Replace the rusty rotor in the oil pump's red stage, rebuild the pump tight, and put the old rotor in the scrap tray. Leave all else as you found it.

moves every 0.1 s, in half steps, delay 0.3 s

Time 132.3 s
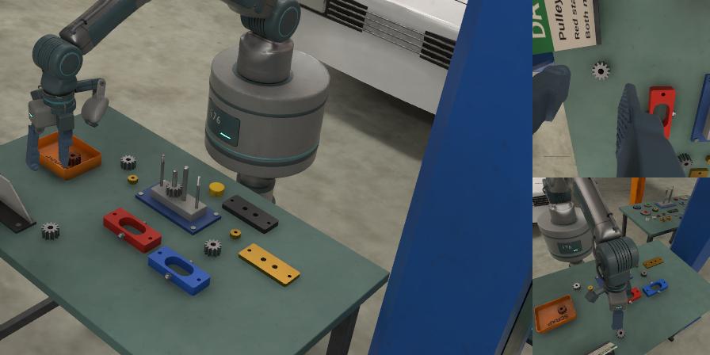C534 R415750608500600501585500553052e472651680

R500594491498502501500
R500572500
R501544502
R502516504
R502502504
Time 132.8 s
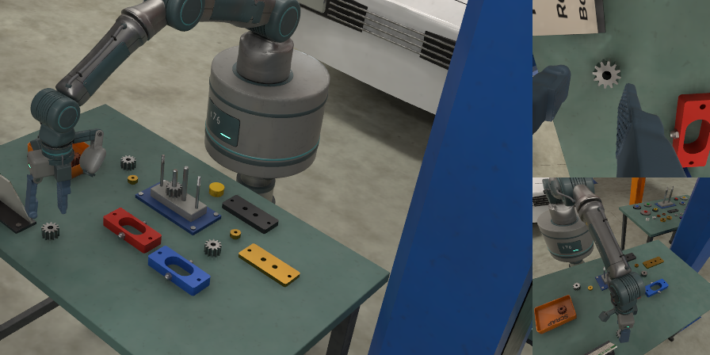C534 R415778602500600501586499550052e468673670

hold
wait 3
R498498505
hold
hold
hold
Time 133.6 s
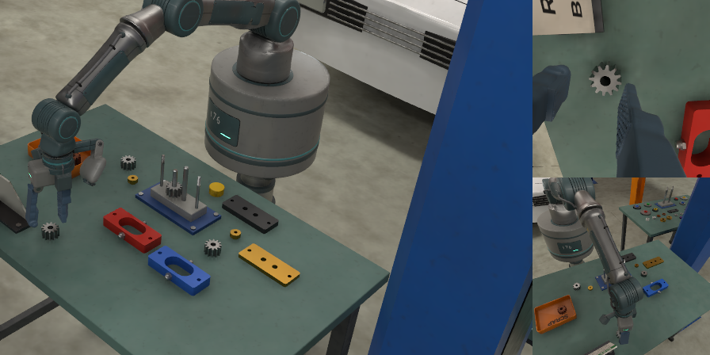C534 R415780602500600500586500550052e468674670

R502512505
R502530508498502501500
R501544506
R499542503
R496528502
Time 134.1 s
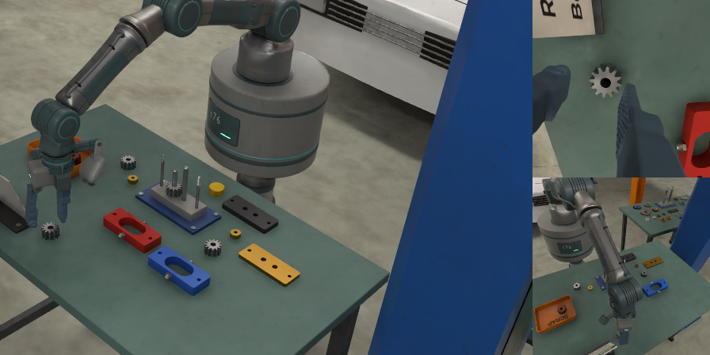C534 R415781602500600500586500550052e468675670

R495510498500500500500
R496500502
hold
hold
hold
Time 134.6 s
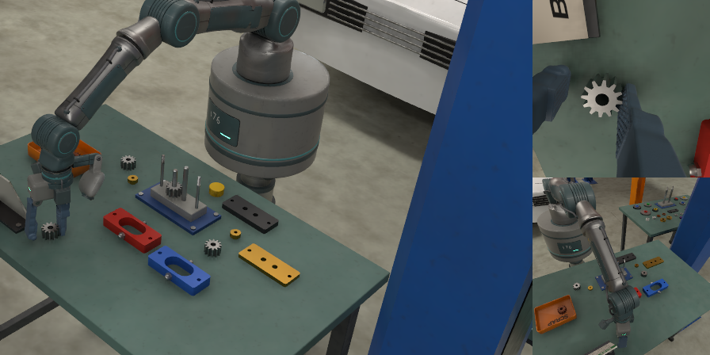C534 R414790602500600500587500550052e467681669

R501496502500500500460
R501496502500500500460
R501498502500500500460
R502498504500500500460
R502496504500500500468
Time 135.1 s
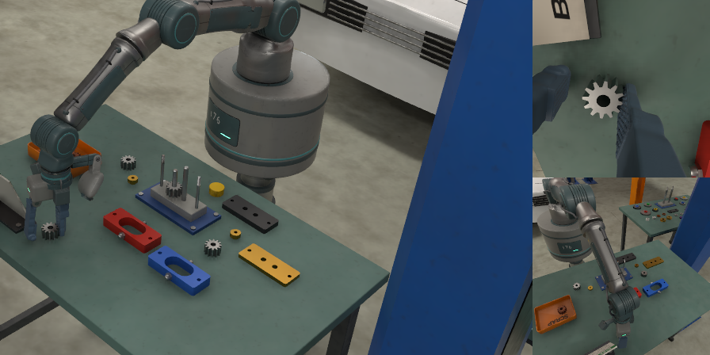C534 R414790602500600500587500550052e467682669

hold
R502494504
R502482504
R508466507498498501500
R531446519498496501500
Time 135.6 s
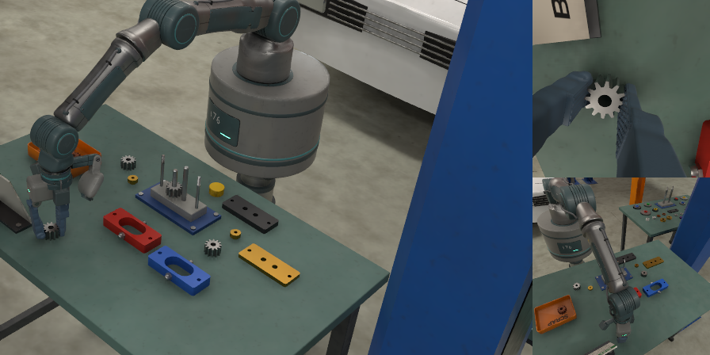C534 R414791602500600500587500550031e467682669

R555434530500492500500
R572430537500490500500
R581436542502488499500
R583440546502488499500
R584442545501488497500
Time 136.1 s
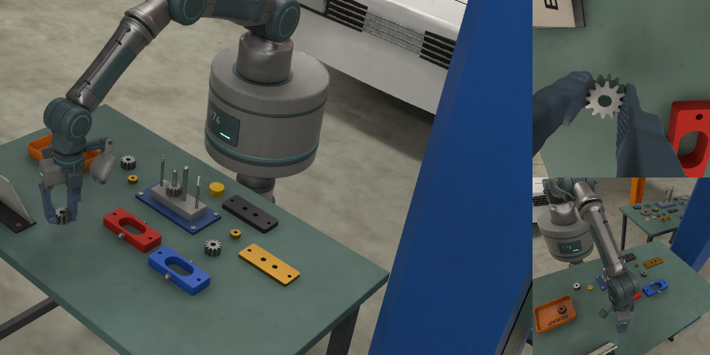C534 R424778607499600499584501554031e473662673

R585444547501488497500
R585446547502488499500
R587448546502488499500
R587450546501486497500
R588452548501486497500
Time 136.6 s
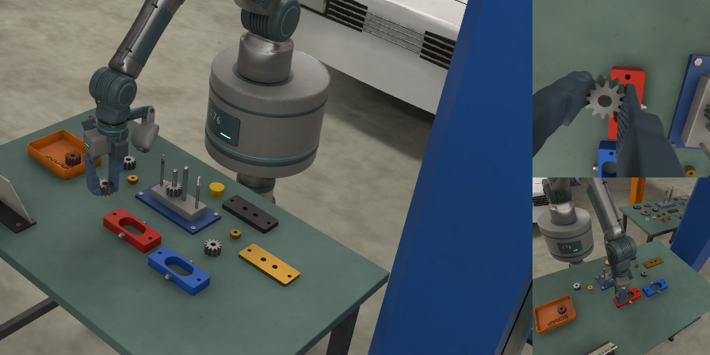C534 R444765617500600499578501562031e483642679

R588454548502488499500
R591460549500488500500
R592468548499486498500
R586486544501486497500
R573506539502490499500
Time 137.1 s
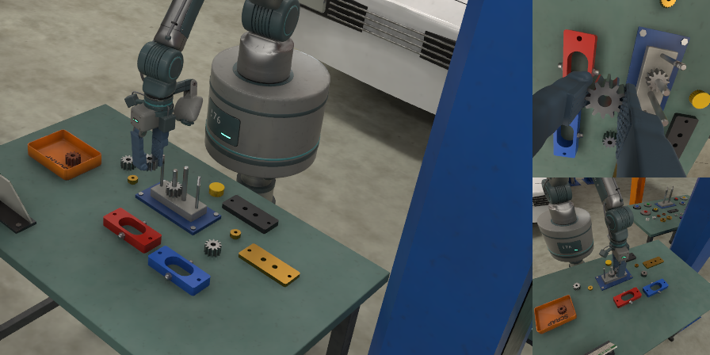C534 R467753629499600500571501571031e498624690

R547524525502494499500
R521528512
R507518506
R502504504
hold
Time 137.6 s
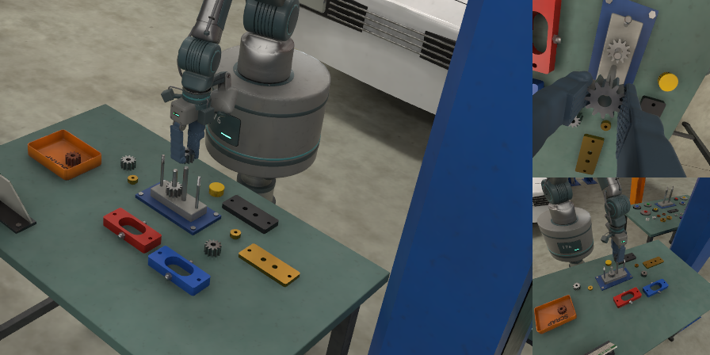C534 R485754638500600500564500577031e508617697

hold
R500502500500498500500
R499506498
R499510498
R498508501
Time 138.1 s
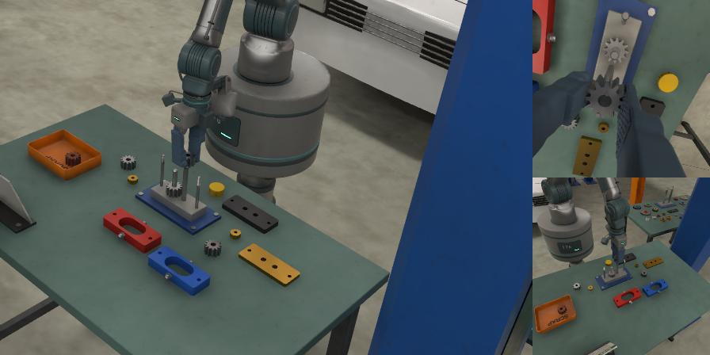C534 R485756638500600500564500577031e508618696

R499508503
R500506504
R502502504
hold
hold
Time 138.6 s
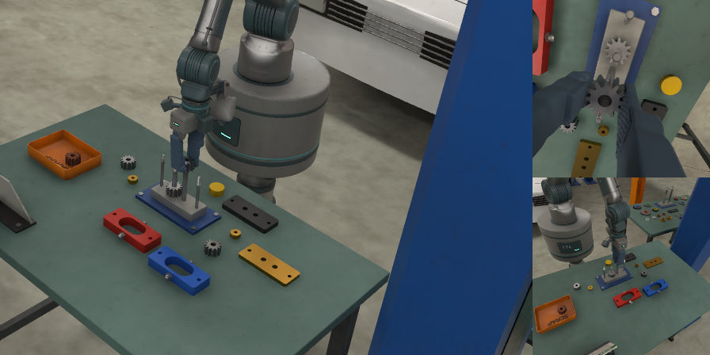C534 R485759638500600500563500578031e507620693

hold
R499508503
R499522503
R501536502
R501542502
R502544504
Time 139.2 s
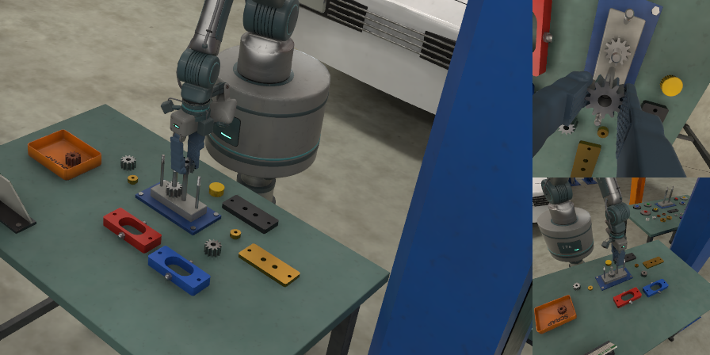C534 R485761638500600500563500578031e506620693

R499544503
R499544503
R500544504
R502536504498500501500
R501528502
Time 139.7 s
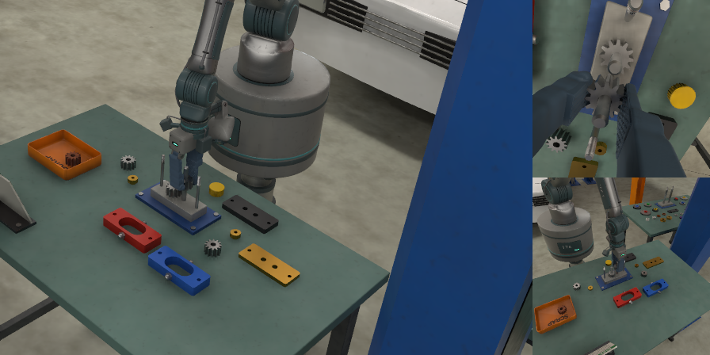C534 R485773638500600500563500578031e504627685

R501518502
R499510503
hold
hold
hold
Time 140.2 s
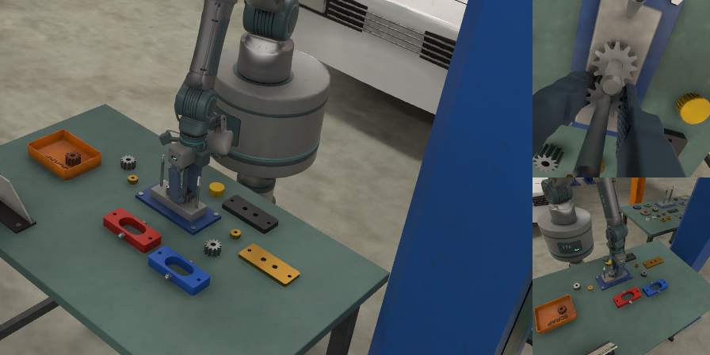C534 R485782638500600500563500578031e501633679

R501500502500500500521
hold
hold
hold
R502492505
R504482509
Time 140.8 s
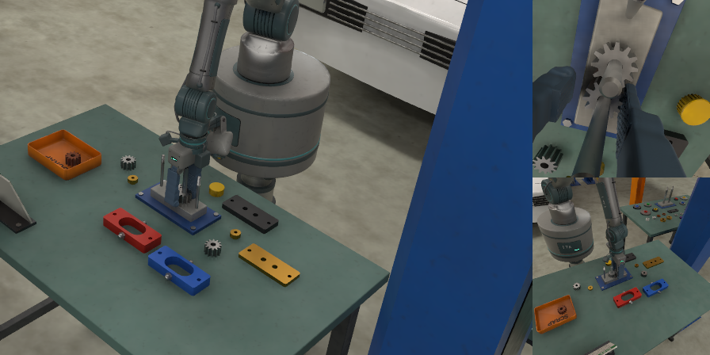C534 R485782638500600500563500578052e501633679

R506460508
R503434507
R499410503500500500516
R496398500
R488398492
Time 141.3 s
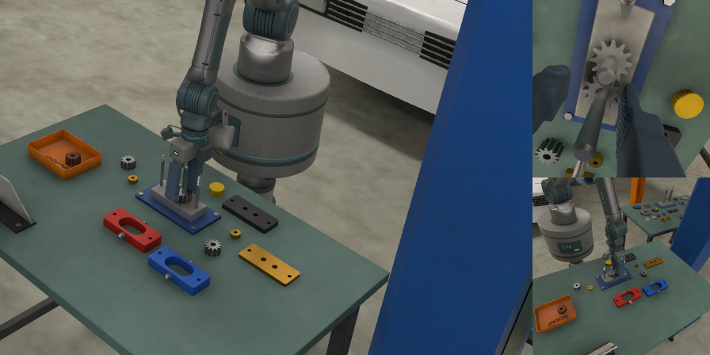C534 R486777639500600500563500578052e502630681

R475406485
R458436475
R441480468
R433524460
R433554458
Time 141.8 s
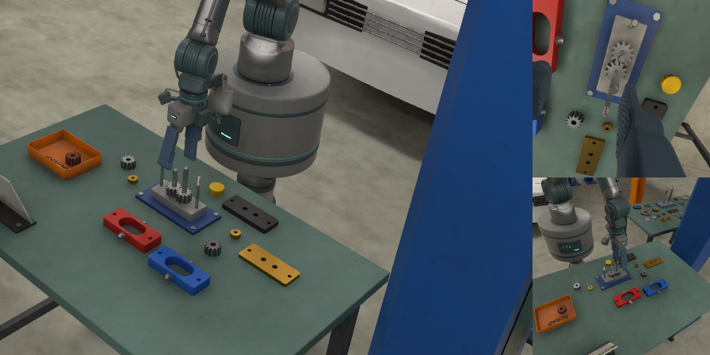C534 R482752636500600499563501578068e507618696

R436568461
R438576465
R443578467
R449582471
R461572478
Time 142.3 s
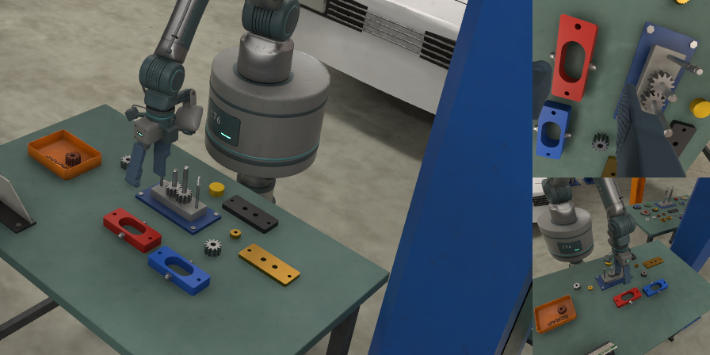C534 R465762625501600500563499578068e497628686

R477554488
R492530497
hold
hold
hold
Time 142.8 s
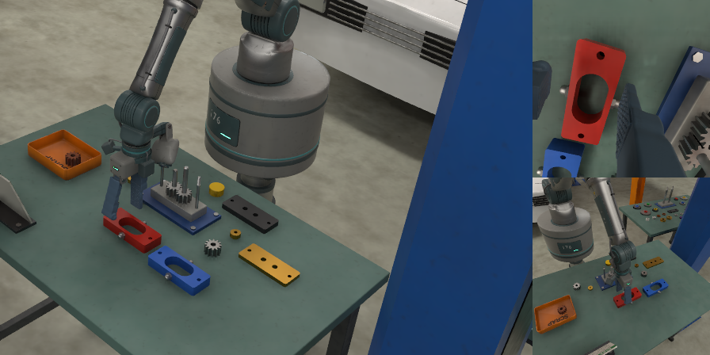C534 R455780619500600500563499578068e487644675

hold
R498510501
R498524501
R498536501
R498538501
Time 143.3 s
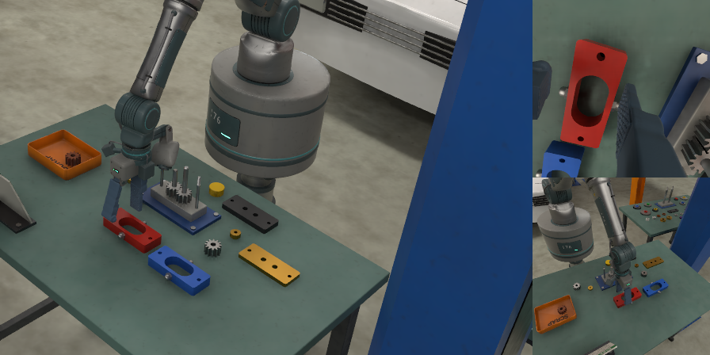C534 R455781619500600500563500578068e487645675

R498528501
R500512500
R500502500
hold
hold
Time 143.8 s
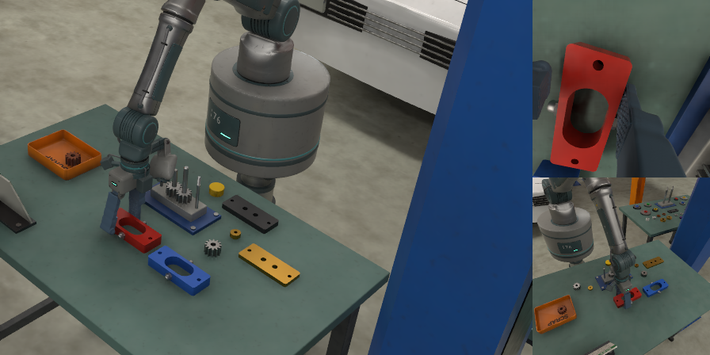C534 R454790618500600500563500578068e485651671

hold
R501496502499500498460
R501496502499500498460
R499496503500500500460
R500498504500500500460
R500498504500500500490
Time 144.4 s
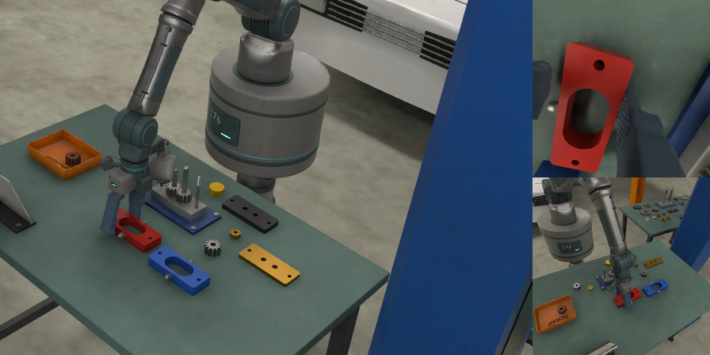C534 R454790618501600500563500577059e484652671

R502498504500500500490
R501488502500500500490
R501472502
R501444502
R503414507498500501500
R508392512
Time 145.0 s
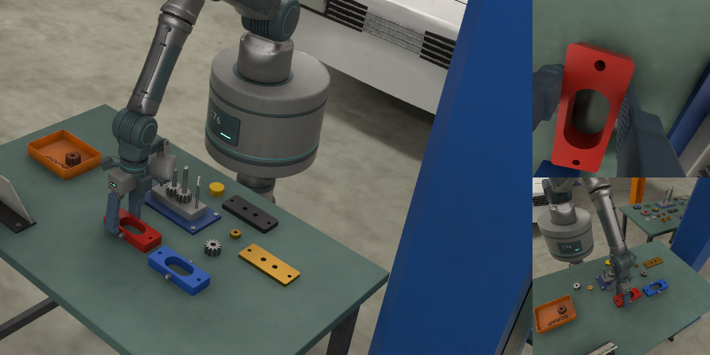C534 R454790618501600500563499577055e484652671

R515386519
R526392532
R537404547
R549426563
R561452575
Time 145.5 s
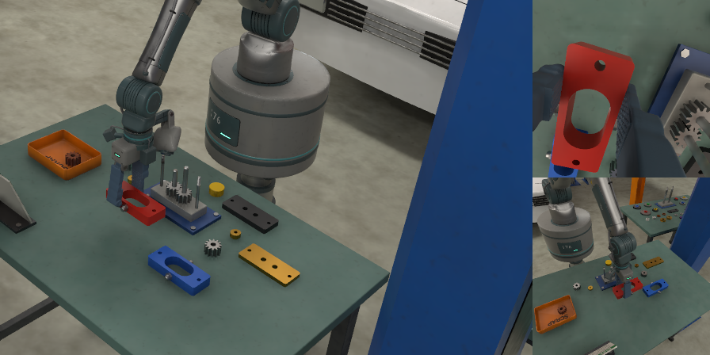C534 R456769620500600499563500578055e490637680

R567474584
R568490586
R557504571
R537514547
R518514525
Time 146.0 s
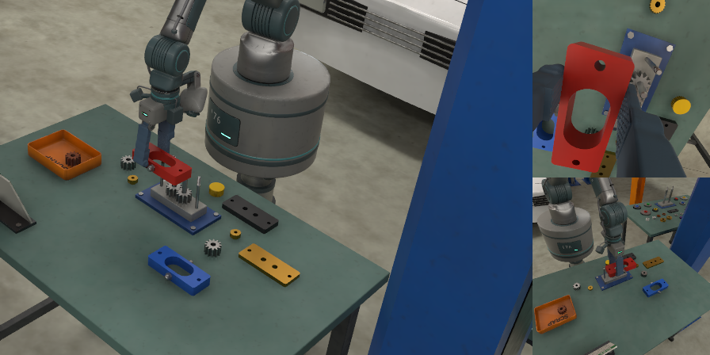C534 R471752639500600499563501578055e503617699

hold
R502498504
hold
hold
R501498502
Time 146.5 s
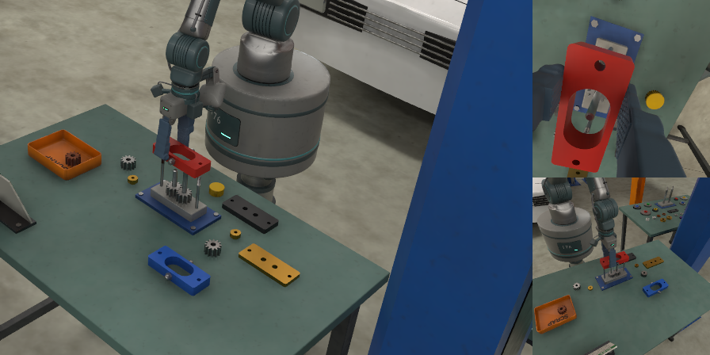C534 R478756647500600500563500577055e504616701

R501502502496502500500
R502506504
R502508504496500502500
R501508502
R501508502
R499506503
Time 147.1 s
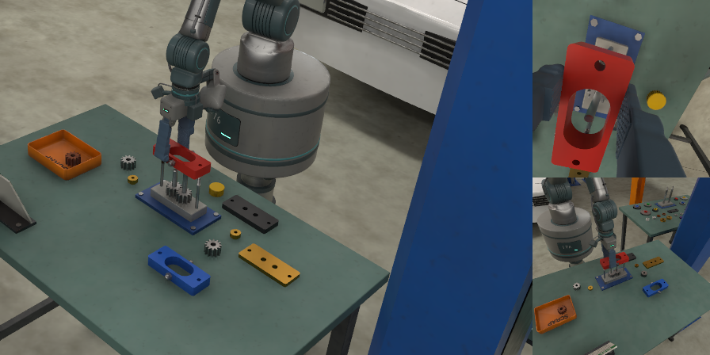C534 R478757648500600498564501577055e504616700

R500506504
R501506502
R501508502
R501508502
R499506503
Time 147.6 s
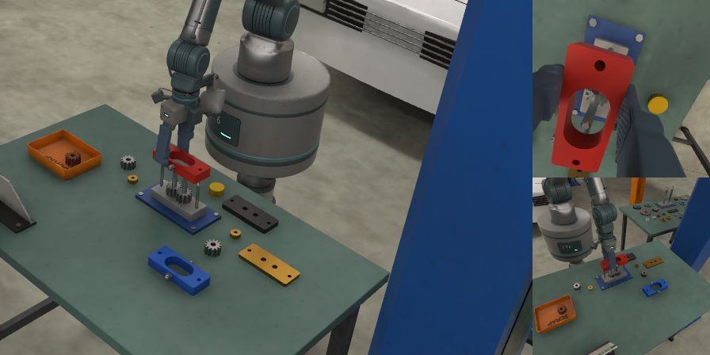C534 R478760648500600498564502577055e503618698

R499506503
R502506504
R502508504
R501506502
R501504502
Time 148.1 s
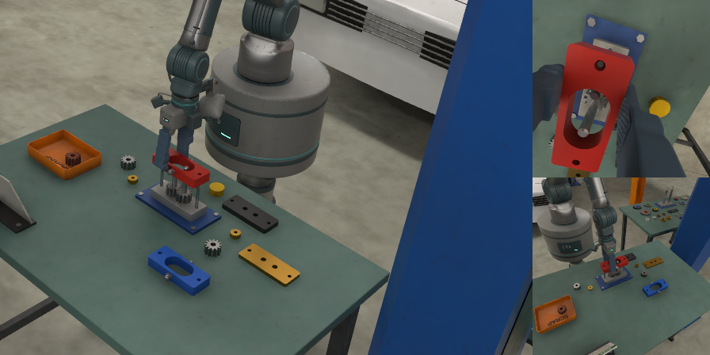C534 R478763647500600498564502577055e502619696

hold
hold
hold
R500506504
R500518504
R501530502
